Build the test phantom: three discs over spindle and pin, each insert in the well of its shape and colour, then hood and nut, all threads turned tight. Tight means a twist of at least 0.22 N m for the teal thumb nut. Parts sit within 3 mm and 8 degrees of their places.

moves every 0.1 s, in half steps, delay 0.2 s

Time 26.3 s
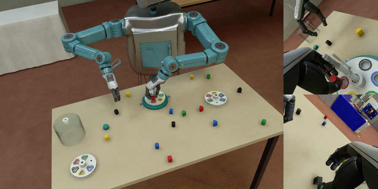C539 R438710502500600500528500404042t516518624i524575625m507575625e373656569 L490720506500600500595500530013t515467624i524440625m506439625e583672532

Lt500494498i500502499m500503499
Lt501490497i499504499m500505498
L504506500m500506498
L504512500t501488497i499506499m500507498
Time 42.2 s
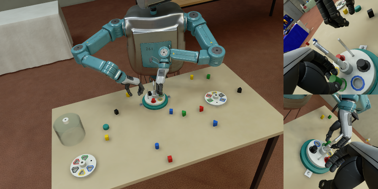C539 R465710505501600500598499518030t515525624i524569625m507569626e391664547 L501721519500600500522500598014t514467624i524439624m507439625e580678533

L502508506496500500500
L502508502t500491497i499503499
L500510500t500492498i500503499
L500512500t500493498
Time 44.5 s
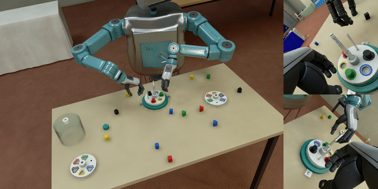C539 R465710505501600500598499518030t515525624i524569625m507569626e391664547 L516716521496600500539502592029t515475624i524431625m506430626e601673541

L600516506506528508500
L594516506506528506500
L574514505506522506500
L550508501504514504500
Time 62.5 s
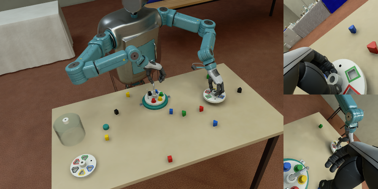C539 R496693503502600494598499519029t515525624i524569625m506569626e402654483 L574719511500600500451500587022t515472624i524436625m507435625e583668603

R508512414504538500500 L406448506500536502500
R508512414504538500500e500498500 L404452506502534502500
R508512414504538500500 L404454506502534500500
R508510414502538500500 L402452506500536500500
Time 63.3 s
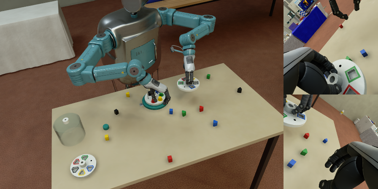C539 R499698466500600501593500464029t515525624i524569625m506569626e405656483 L535698513500600500500500600022t515472624i524436626m506435625e580658596

R508510414504540496500 L404454506500536500500
R508512414504538496500e528498495 L404456508500536502500
R508512414502538496500 L402458508500536502500
R508510414502538496500 L402464506502534500500
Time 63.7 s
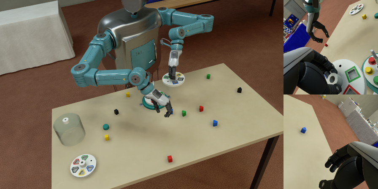C539 R501700450503600504581500442029t515525624i524569625m506569626e409656482 L517690515500600500523500597022t515472624i524436626m506435625e576654589

R508512414502538496500 L408482506500532500500
R508512414502538496500 L420504506500530500500e465498465
R508516416500538496500 L446524505500524502500e478512480
R508524418500538496500 L474532502500516502500
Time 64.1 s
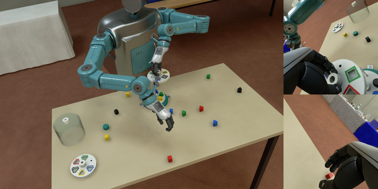C539 R503703430507600506559501419029t515525624i524569625m506569626e420657480 L495685516500600500548500588022t515472624i524436626m506435625e566651578

R507536424500538496500 L492522500500508502500
R507548432500538496500
R505562450500538496500 L500500500
R503570470500534496500
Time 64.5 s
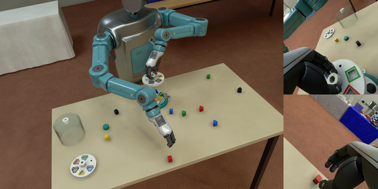C539 R504710414511599505535501406029t515525624i524569625m506569626e434660481 L492690516499600500555500584022t515472624i524436626m506435625e565654577

R502564486498522498500
R502552496
R502530500
hold
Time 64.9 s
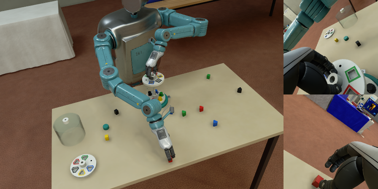C539 R504723410514599503519500402029t515525624i524569625m506569626e441666483 L492690516499600500555500584022t515472624i524436626m506435625e565654577

hold
hold
L502502502500498502500
L504504502
L504506502500498502500
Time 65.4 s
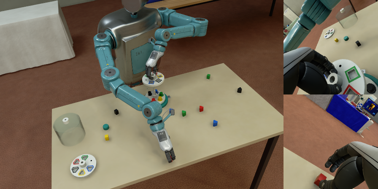C539 R505725410514599503519500402029t515525624i524569625m506569626e442667484 L492690517499600500555500584022t515472624i524436626m506435625e565654577

L502506502500498502500
L500510502
L500516500
L500524500
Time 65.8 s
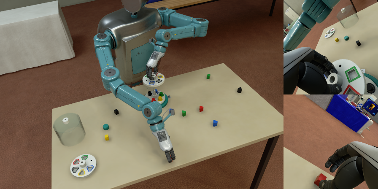C539 R505725410514599503519500402029t515525624i524569625m506569626e442667484 L492691517497600500553501585022t515472624i524436626m506435625e566656578

L500530500
L500534500
L500534500
L500526500
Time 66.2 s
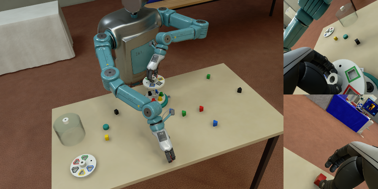C539 R505725410514599503519500402029t515525624i524569625m506569626e442667484 L492697517498600500553501585022t515472624i524436626m506435625e566659579

L500520500
L500516500
L500514500
L500508500
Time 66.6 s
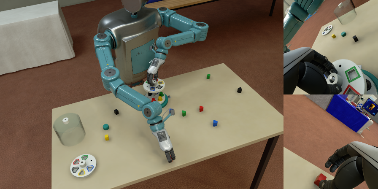C539 R505725410514599503519500402029t515525624i524569625m506569626e442667484 L492702517498600500553501585022t515472624i524436626m506435625e566662579

hold
hold
R500508500 L498506500498500498500
R500516502 L498514500498500494500
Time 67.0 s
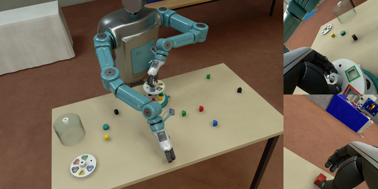C539 R505725410514599503519500402029t515525624i524569625m506569626e442667484 L492704517497600500553501585022t515472624i524436626m506435625e566663579

R502522502 L498522500
R500524500500498500500 L498524500
R500524500 L500524500
R500518500 L500524500
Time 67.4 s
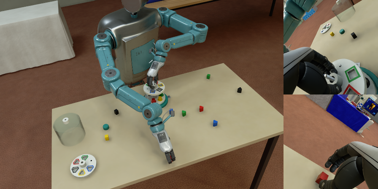C539 R505728410514599503519500402029t515525624i524569625m506569626e443669484 L492708517500600499553501585022t515472624i524436626m506435625e565665579

R502508500 L500526500
L500524500e500508502
R500500500 L502518500e502504502
L502514500
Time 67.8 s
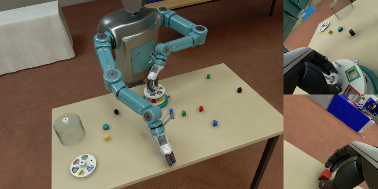C539 R505731410514599503520500402029t515525624i524569625m506569626e444670485 L492713517500600499553500585022t515472624i524436626m506435625e565668579

L500512500
R500500500 L500510500
L500506500
hold
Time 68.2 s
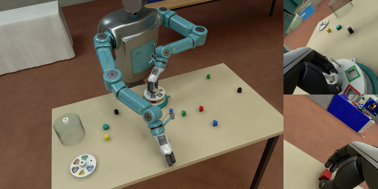C539 R505731410514599503520500402029t515525624i524569625m506569626e443670485 L492716517500600499553501585022t515472624i524436626m506435625e565669579

hold
Rt500505500i500495500m500494500 Lt501487497i499507498m500505498
Lt500499500i500501500m500501500
Rt500505500i500495500m500494500 Lt500501500i500499500m500499500
Rt500504500i500495500m500496500 Lt500501500i500498500m500498500
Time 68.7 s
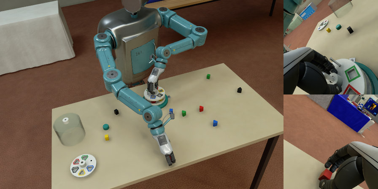C539 R505731410514599503520500402022t515528624i524565625m506565626e443670485 L492716517500600499553501585024t515473624i524436626m506434625e565669579

Rt500501500i500499500m500498499 Lt500501500i500498500m500498500
Rt501506498i499497499m500496498 L500500500t500502500i500497500m500497500
Rt501512496i499494498m500494497 L500482500t500508499i499490499m500492500
Rt501515495i499493497m500493497 L502460500t500507500i500491499
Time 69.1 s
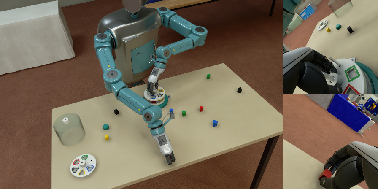C539 R505731410514599503520500402016t515531624i524562625m506561625e443670485 L492717517500600499553501585028t515475624i524433626m506431625e565669579

Rt501513496i499493498 L512436498498492500500i500495500m500496500
R500496500m499493497 L528424499500482500500i500499500
R500480504500496500500 L556438497500478500500
R502460510500492498500e472474487 L584464494500476500500
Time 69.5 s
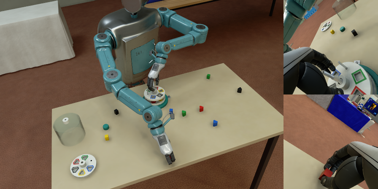C539 R505731410514599503520500402013t515533624i524561625m507561625e443670485 L495705517500600499548501588043t515482624i524424626m506425625e567663580

R505446538500482500500 L602492494500474500500
R507442568502472500500 L608510498500472500500e545498555
R506448592502466500500 L608518510500472500500
R508456602500464500500 L606518522500474500500
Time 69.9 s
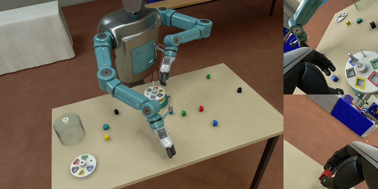C539 R506721418513599504532500405013t515533624i523561625m506560625e432665482 L514701516500600499531501595043t515482624i524425625m506425625e575661589

R510466610500464500500 L601520538500474500500
R512470610502466500500 L597520548500474498500
R512472610502466500500 L591520558502474498500
R510472610502464500500e470484501 L587518562502472500500e530500589
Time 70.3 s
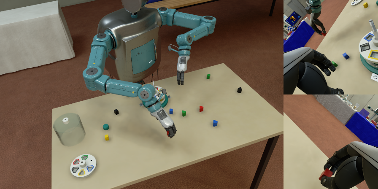C539 R507713440512599507554499416013t515532624i523561625m506560625e419662481 L536705523500600498512502599043t515482624i524425625m506425625e584663605

R510472612502464500500e476482502 L583516566500472500500
R512472612502464500500 L577516563500476500500
R512472610502464500500 L561514551502482500500
R512474608502464500500 L543508535502486500500
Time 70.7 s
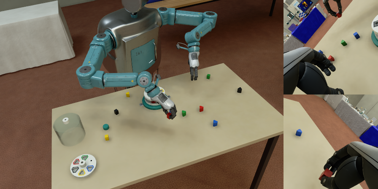C539 R509707463510599509574499432013t515533624i523561625m506560625e413659481 L554709536500600498492502600043t515482624i524425625m506425625e589664624

R512474610502464500500 L522504518
R512472610502466500500
R512472610502466502500
R512472610500464502500e528482497
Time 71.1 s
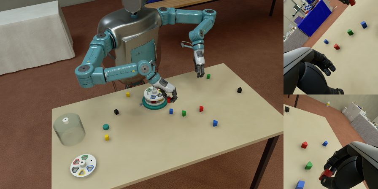C539 R512702486507599512588499453013t515532624i523561625m506560625e414657481 L559710541500600499486501599043t515482624i524425625m506425625e590664631

R512472610500464500500e532480497
R510472610502466500500
R510474608502466500500
R512474608502464500500
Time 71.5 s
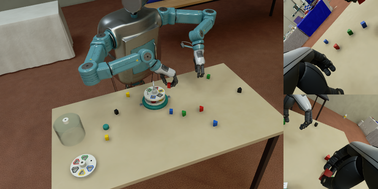C539 R514696507504599513597499474013t515532624i523561625m506560625e419654481 L559710541500600499486501599043t515482624i524425625m506425625e590664631

R512472608500466500500
R510474602500468500500
R508480580502474500500t500513496m500494498
R505486556502482500500e536484507
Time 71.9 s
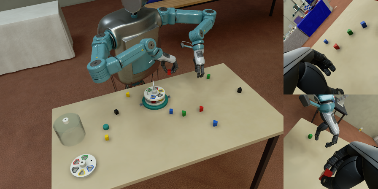C539 R516691530501599513600500498013t515533624i523561625m506560625e430652481 L559710541500600499486501599043t515482624i524425625m506425625e590664631

R501492528
hold
hold
hold
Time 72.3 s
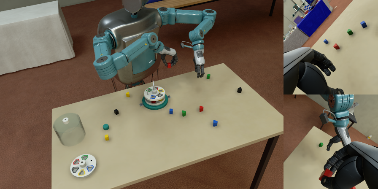C539 R516688540499599514600500509013t515533624i523561625m506561625e438649482 L559710541500600499486501599043t515482624i524425625m506425625e590664631

R502500500500498500500 B500501496
B500502483
B500503465
B500504450
Rt501512497 B500505440
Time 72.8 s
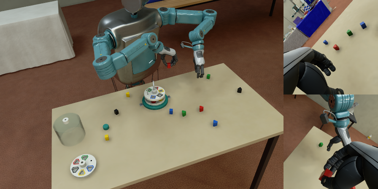C539 R516688539499599514600500508013t515533624i523561625m506561625e436649483 L558710539500600499488501599043t515482624i524425625m506425625e591664628

B500505436
B500505439
B500504447
Rt501510497i499495498m500495498 B500503460
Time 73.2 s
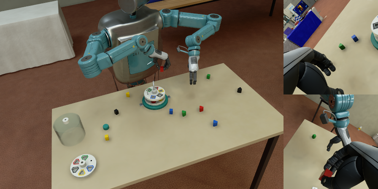C539 R502688530502599514599500489013t515533624i523561625m506561625e411649491 L544710522500600499508501600043t515482624i524425625m506425625e593664600

Rt501509497 B500502477
Rt501508498i500496499m500496499
hold
Rt501510497m499495498
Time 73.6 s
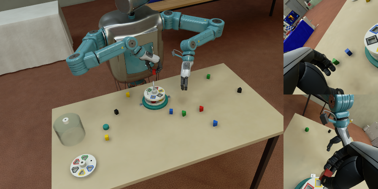C539 R494688526503599514598500478014t515532624i523561625m507561625e402649496 L535710514500600499518501598043t515482624i524425625m506425625e592664590

Ri499494498m499494498
hold
Rt501509498i499495499
Rt501509498
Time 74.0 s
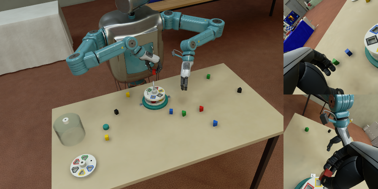C539 R494688526503599514598500479013t515532624i524561625m506561625e402649496 L535710514500600499518501598043t515482624i524425625m506425625e592664590

Rm500495499
Rt501508498i499496499m500496499
Rt501506499i500497499m500497499
R500502500t501504499i500498499m500498499
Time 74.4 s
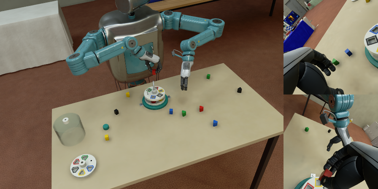C539 R494688526503599514598500479014t515532624i524561625m506561626e402649496 L535710514500600499518501598043t515482624i524425625m506425625e592664590

R500512500t500503499
R500528500t500503499i500499500
R500552500500500498500t500502499
R498572502t500504499
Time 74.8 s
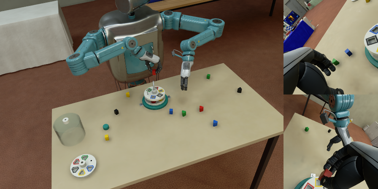C539 R494689526503599514598500479015t515531624i524561625m507561626e402649496 L535710514500600499518501598043t515482624i524425625m506425625e592664590

R498580502500500498500i499498499
R498580502500500498500t501506499
R500564500m500497499
R500544500500500498500t501507498i500497499
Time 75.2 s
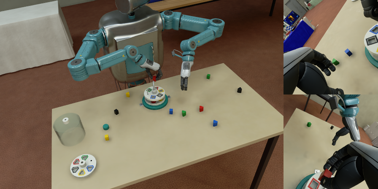C539 R494705526504599514598499479015t515531624i524561625m507561626e401661496 L535710514500600499518501598043t515482624i524425625m506425625e592664590

R500522500
Rt500505498
Rt500506499
Rt501507498m499496498
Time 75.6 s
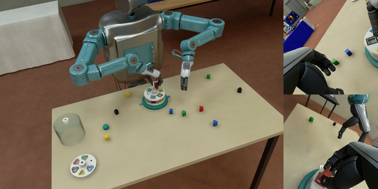C539 R494713526506599514598497479014t515532624i524561625m507561626e400665496 L535710514500600499518501598043t515482624i524425625m506425625e592664590

R500500500t501509498i499496499m499495498
R500504500498500500500
R502506500494502500500t501508498e506498498
R502508500494500500500m500496498e506498498
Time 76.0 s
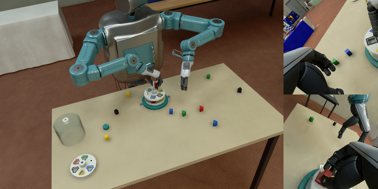C539 R494713526506599514598497479014t515532624i524561625m506560626e400665497 L535710514500600499518501598043t515482624i524425625m506425625e592664590

R502508500496500500500t501507498
R500510500i499497499
R500512500m500497499
R500512500t500507498
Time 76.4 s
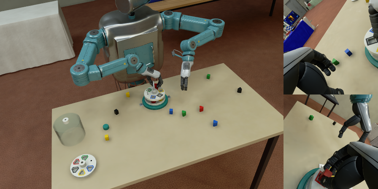C539 R495715526506599510598497478014t515531624i524561625m506560625e401666496 L535710514500600499518501598043t515482624i524425625m506425625e592664590

R500512500t500508498i500496499m500496499
hold
hold
Rt501507498
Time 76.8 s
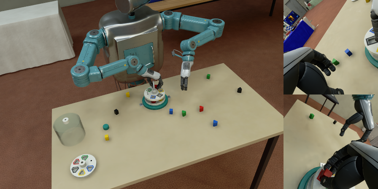C539 R495717526506599510598497478014t515532624i524561625m507560626e401667497 L535710514500600499518501598043t515482624i524425625m506425625e592664590

Ri499497499
Rt500505499i499498499m500497499 L502500502t500497500i500502500m500502500
Rt500502500i500499500m500499500 L512504512500502500500t500494500i500505500m500505500
Rt500499500i501500500m500501500 L525508528500506498500
R500502500t500499500i500501500m500501500 L543514549500510496500t500499500i500502500m500501500
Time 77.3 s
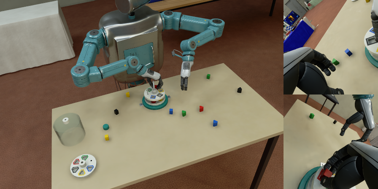C539 R494717526506599510598497478014t515531624i524561625m507560626e401667497 L536710515500600499518501598040t515481624i524426625m506426625e593664591

R500500500t500498500i500502500m500502500 L561520565498514494500t501494499i500503500m500502500
R500484500t500498500i500503500m500503500 L571524577498516494500t500499500i500501500m500501500
R500460500t500495500i500505500m500507500 L572524581500518494500t501495499i500502499m500502499
R500430500i500506500m500507499 L573522579500518494500t501488497i499506498m500506498
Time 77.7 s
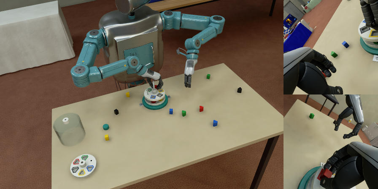C539 R494717526506599510598497478018t515529624i524563625m507562626e401667497 L546714526503600498526501597030t515475624i524430625m506430625e597663610

R500406500 L573522579498516494500t500499500i500501500m500501500
R496396498500506500500e500428498 L574524581498516494500t500497499i500502500m500502500
R490400492498514500500 L574524581498516494500t499507502i501497502m500498502
R473426469498520502500 L573524579498516494500i500498501m500498501
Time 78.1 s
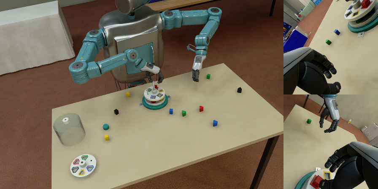C539 R494704526506599510598496478029t515525624i524569625m507569625e401660496 L560718541507600496536501593019t516468623i523434624m506434624e597660629

R453460447498526502500 L569522575498516494500
R437494429498532502500 L557518559500514494500e477486552
R431520423498534502500 L539512541500510496500
R431538421498534504500 L522506522500506498500
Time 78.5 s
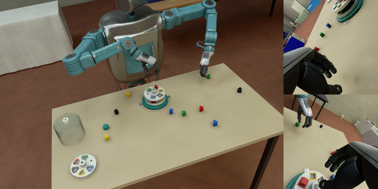C539 R487688518507599508593496462030t515525624i524569625m507570625e391649498 L576723559511599493548501588028t515474624i524432626m506431625e590653651

R431542421498534504500
R431544421498534502500
R431544421498534502500m500499500e443514531
R431542421498534504500
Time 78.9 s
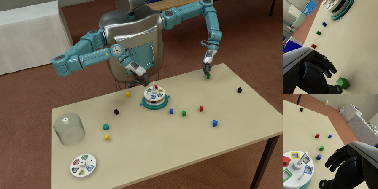C539 R473695501507600505580497440030t515525624i524569625m507570625e375655504 L580724563512599493551500586029t515475625i523431626m506431625e588652653

R431542421498534504500
R431542423498534504500
R433544423498534504500
R433542421498534504500
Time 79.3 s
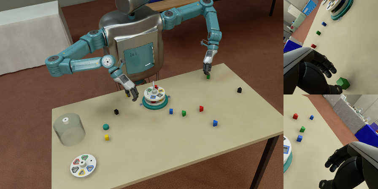C539 R458704485506600503563498423030t515525624i524569625m507569625e366657510 L580724563512599493551500586029t515475625i523431626m506431625e588653653

R431542421498534504500
R431542423498534504500e488506512
R433544423498534504500e494504506
R435542423498534504500
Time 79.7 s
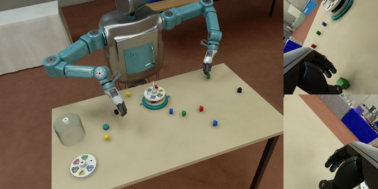C539 R446712470504600501545499411030t515525624i524569625m507569625e362660513 L580724563512599493551500586029t515475625i523431626m506431625e588653653

R437542427500532504500
R449532441500526502500
R463522457498518502500 L500500500
R480510478498510502500
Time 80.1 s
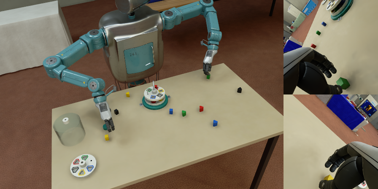C539 R430722452501600500520500402030t515525624i524569625m507569625e362662513 L580724563512599493551500586029t515475625i523431626m506431625e588652653

R494502492
hold
hold
R502508500
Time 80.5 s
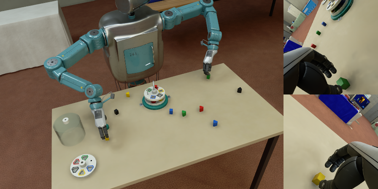C539 R426724448500600499513499401030t515525624i524569625m507569625e363662513 L580724563512599493551500586029t515475625i523431626m506431625e589652653

R502516502
R502524502
R500526502
R500524500
R500518500
